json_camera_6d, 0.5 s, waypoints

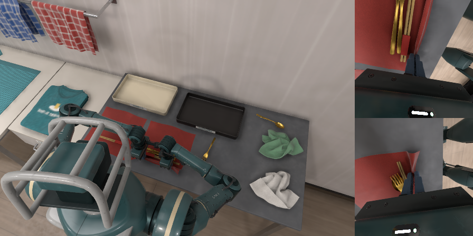R -38 235 1166, 2 59 81, -35 76 -55, 6. L -174 196 1195, 1 59 81, -35 76 -55, 2. Base. Camera 1122, -3 -56 -83
{"right": {"position": [-0.038, 0.235, 1.166], "rotation": [0.937, 0.269, -0.222, -0.348, 0.761, -0.548], "gripper": 0.006}, "left": {"position": [-0.174, 0.196, 1.195], "rotation": [0.937, 0.276, -0.215, -0.350, 0.759, -0.548], "gripper": 0.002}, "base": [0.000, 0.000, 0.000]}

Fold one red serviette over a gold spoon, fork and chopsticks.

{"right": {"position": [-0.034, 0.215, 1.162], "rotation": [0.934, 0.272, -0.230, -0.355, 0.668, -0.654], "gripper": 0.005}, "left": {"position": [-0.169, 0.176, 1.193], "rotation": [0.937, 0.273, -0.220, -0.349, 0.674, -0.651], "gripper": 0.004}, "base": [-0.001, 0.000, 0.000]}
